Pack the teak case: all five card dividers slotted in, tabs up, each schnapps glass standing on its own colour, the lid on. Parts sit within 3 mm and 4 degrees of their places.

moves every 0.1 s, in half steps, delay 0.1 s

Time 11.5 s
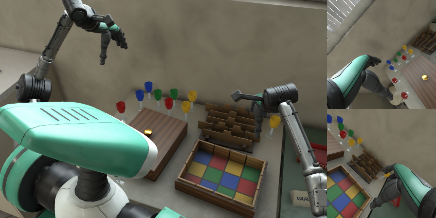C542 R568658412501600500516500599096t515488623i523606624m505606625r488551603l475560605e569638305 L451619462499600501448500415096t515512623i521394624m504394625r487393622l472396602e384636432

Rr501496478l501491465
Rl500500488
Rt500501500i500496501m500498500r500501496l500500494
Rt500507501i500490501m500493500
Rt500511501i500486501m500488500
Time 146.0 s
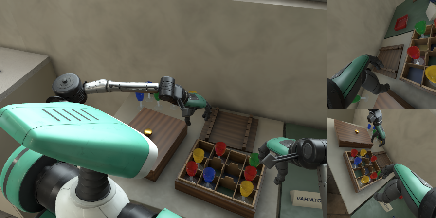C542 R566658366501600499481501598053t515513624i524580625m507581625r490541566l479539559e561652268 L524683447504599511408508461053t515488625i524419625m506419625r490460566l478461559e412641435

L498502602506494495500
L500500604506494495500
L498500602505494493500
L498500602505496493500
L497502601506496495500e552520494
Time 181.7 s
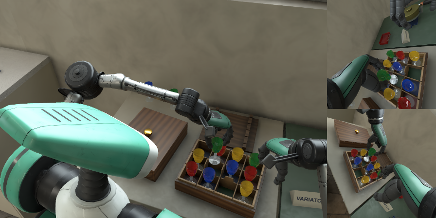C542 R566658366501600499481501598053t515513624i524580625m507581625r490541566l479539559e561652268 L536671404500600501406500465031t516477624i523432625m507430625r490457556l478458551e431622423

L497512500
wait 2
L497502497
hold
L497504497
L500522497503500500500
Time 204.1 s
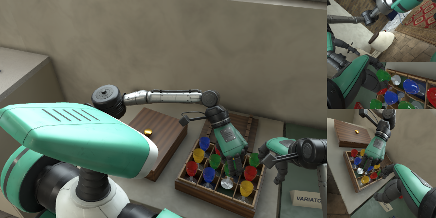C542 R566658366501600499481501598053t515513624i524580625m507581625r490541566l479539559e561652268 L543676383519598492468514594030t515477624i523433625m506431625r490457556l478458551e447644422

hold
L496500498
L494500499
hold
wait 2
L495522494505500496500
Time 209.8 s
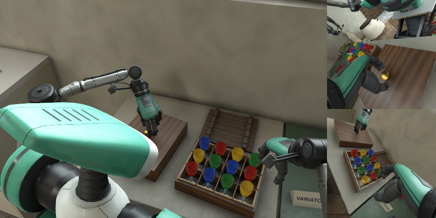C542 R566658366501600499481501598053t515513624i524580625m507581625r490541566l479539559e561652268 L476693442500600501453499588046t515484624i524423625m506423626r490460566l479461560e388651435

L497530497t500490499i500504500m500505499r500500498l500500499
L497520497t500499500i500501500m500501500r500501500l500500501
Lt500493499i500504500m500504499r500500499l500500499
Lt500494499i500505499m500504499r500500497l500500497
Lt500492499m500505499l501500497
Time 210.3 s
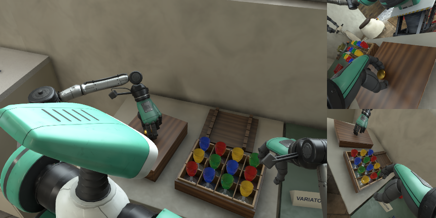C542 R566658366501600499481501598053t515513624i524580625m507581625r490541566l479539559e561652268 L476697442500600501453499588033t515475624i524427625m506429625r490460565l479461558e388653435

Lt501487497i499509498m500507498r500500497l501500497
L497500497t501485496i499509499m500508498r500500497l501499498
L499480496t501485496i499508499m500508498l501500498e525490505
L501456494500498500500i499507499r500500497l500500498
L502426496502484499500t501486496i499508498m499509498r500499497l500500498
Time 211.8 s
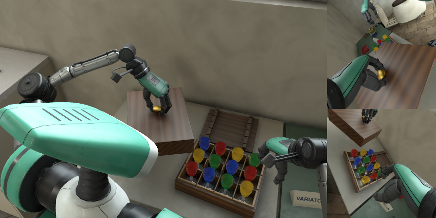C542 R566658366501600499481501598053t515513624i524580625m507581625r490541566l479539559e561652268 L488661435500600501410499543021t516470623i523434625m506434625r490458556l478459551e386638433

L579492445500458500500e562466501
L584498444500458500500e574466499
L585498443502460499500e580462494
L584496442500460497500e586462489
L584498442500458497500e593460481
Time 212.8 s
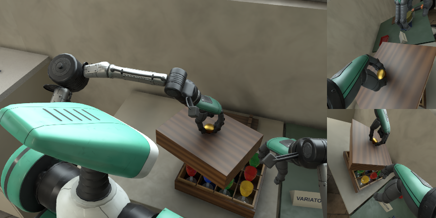C542 R567658366501600499481501598053t515513624i524580625m507581625r490541566l479539559e561652268 L531660408500600501404500473021t516470623i523434625m506434625r490458556l478459551e421615423

L564514455502462499500
L540526473502470499500
L518526488502480499500
L502520499500490500500t499484495m500509496r500499500
L496510498500496500500
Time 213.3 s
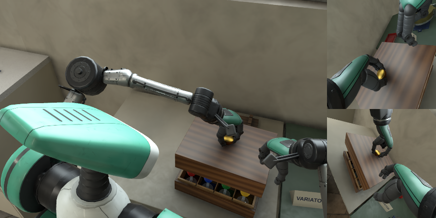C542 R567658366501600499481501598053t515513624i524580625m507581625r490541566l479539559e561652268 L543665401500600501414501449021t516470623i523434625m506434625r490458556l478459551e438610411

hold
L496502495
hold
L497498497
hold
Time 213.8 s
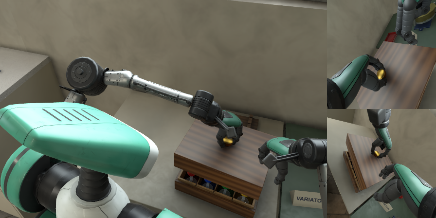C542 R566658366501600499481501598053t515513624i524580625m507581625r490541566l479539559e561652268 L543667401500600501414501448021t514470623i523434625m507434625r490457556l478459551e438611411

hold
L489518493502498493500t502484495i499508498m499510496
L480540488504496489500
L473552486505494488500e493506511
L476550486505494488500e498506507
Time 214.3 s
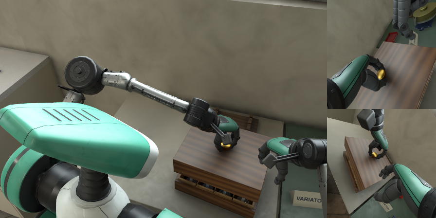C542 R566658366501600499481501598053t515513624i524580625m507581625r490541566l479539559e561652268 L541672400505600503416506447021t515470623i524434625m506434625r490457556l478459551e437610412

L484542490e505512506
L492532494502500496500
L502516499
L506506501
L508500501
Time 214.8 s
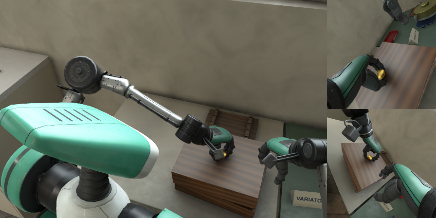C542 R567658366501600499481501598053t515513624i524580625m507581625r490541566l479539559e561652268 L540680399510599506417511446021t515470623i524434625m506435625r490457556l478459551e436610412

L508498501
L508502501500500503500
L506504501497500505500
L506506501496498508500
L503506500496498508500
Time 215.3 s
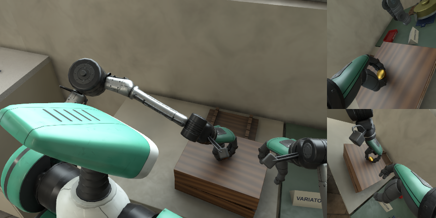C542 R566658366501600499481501598053t515513624i524580625m507581625r490541566l479539559e561652268 L542682400507600504417508445021t515470623i524434625m506434625r490457556l478459551e438612412

L503508500498500507500
L502508499497500505500
L499508498
L496504498
hold
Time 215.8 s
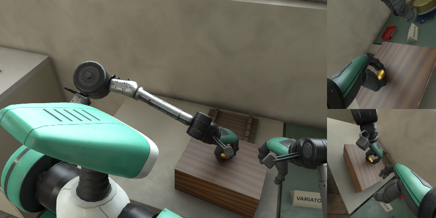C542 R566658366501600499481501598053t515513624i524580625m507581625r490541566l479539559e561652268 L543684400502600501417502445021t515470623i524434625m506434625r490457556l478459551e441615412

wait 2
L497504497500500500500t501492498i499504499m500505498
L497504497500502500500t500499500i500500501m500501500
Lt500501500i500499500m500499500
Lt500502500i500498500m500498500
Lt500502500i500497500m500498500
Lt500503500i500497500m500497500
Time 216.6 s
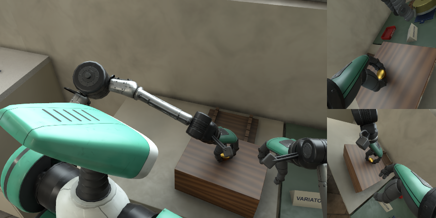C542 R566658366501600499481501598053t515513624i524580625m507581625r490541566l479539559e561652268 L543684400502600501416502446024t515472623i524433625m506432625r490457556l478459551e441615412

Lt500511501i500490500m500490500r500502503l500500502
L497502497t500514501i500488500m500488500r500503504l500501503
L497486497t500515501i500488500m500489500r500502507l501502506
L495464497500498500500t500513500i500497500m500497500e500500500
L488438502t500504500i500501500m500501500r500500504l500500503e490490500
L475426507t500498500i500503500m500503500r500500502l500500502e477486506
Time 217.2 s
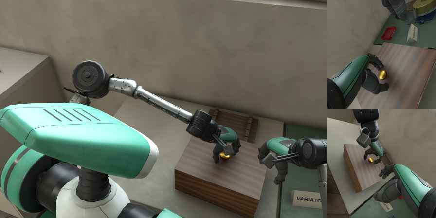C542 R566658366501600499481501598053t515513624i524580625m507581625r490541566l479539559e561652268 L543681400501600501416502445052t515487624i524419625m506420625r490460563l479461556e440614412

L451434517t500495500r500500502l500500502
L429454527r500500502
L415466536
L410476538e420506537
L411480537e419508530
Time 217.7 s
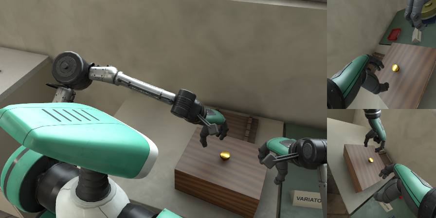C542 R566658366501600499481501598053t515513624i524580625m507581625r490541566l479539559e561652268 L530666406502600501417502445047t515484624i524422625m506423625r490460566l478461559e425608416

L416482533e426514527
L433486526e444518523
L454490517e467516517
L476496509
L491500502
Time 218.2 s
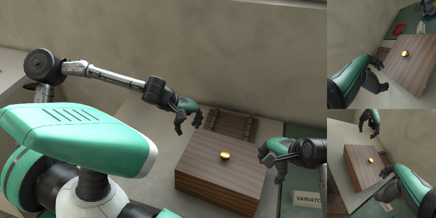C542 R566658366501600499481501598053t515513624i524580625m507581625r490541566l479539559e561652268 L512662414502600501417502445047t515484624i524422625m506423625r490460566l478461559e406608420

hold
hold
hold
hold
hold
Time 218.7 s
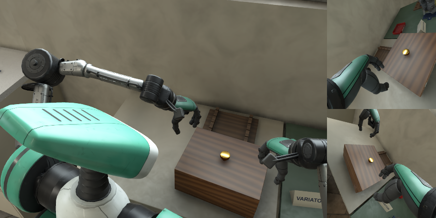C542 R566658366501600499481501598053t515513624i524580625m507581625r490541566l479539559e561652268 L511662415501600501417502445047t515484624i524422625m506423625r490460566l478461559e405609421

hold
hold
hold
hold
hold
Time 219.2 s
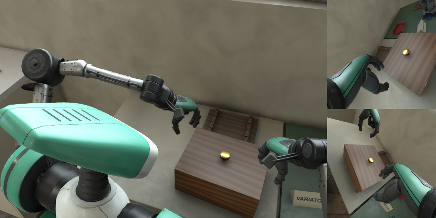C542 R566658366501600499481501598053t515513624i524580625m507581625r490541566l479539559e561652268 L511662415501600501417502445047t515484624i524422625m506423625r490460566l478461559e405609421

done
